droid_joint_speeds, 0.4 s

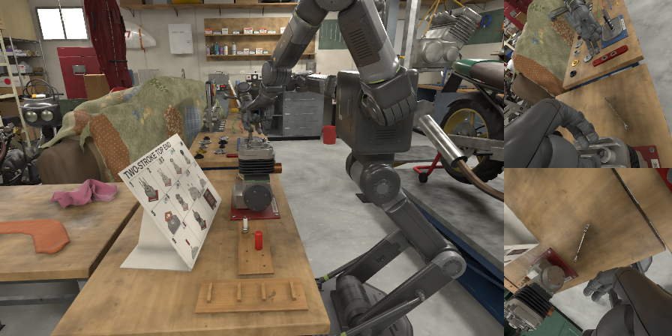R joints 102 71 -109 82 -33 88 -101, 411 -304 263, -26 97 0, 2 1 -100, 66, tips 15 6 124, 24 87 125, 6 88 126, -10 40 66, -21 39 59. L joints 152 17 -140 125 133 -11 5, 354 0 276, 0 0 -100, -48 88 0, 14, tips 15 -32 124, 24 -61 126, 7 -62 125, -10 -40 66, -21 -39 60. Torso joints 294. Base. Camera 364 1035 499, 3 -94 -33, -100 -3 -2

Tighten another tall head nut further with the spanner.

[0.00, 0.00, 0.00, 0.00, 0.00, 0.00, 0.00, 0.31, 0.000, 0.000, 0.000, 0.000, 0.000, 0.000, 0.000, 0.000, 0.000, 0.000, 0.000, 0.000, 0.000, 0.000, 0.000, 0.00, -0.02, 0.00, 0.00, 0.00, 0.01, 0.01, 0.86, 0.000, 0.000, 0.000, 0.000, 0.000, 0.000, 0.000, 0.000, 0.000, 0.000, 0.000, 0.000, 0.000, 0.000, 0.000, 0.000, 0.000, 0.000, 0.000]
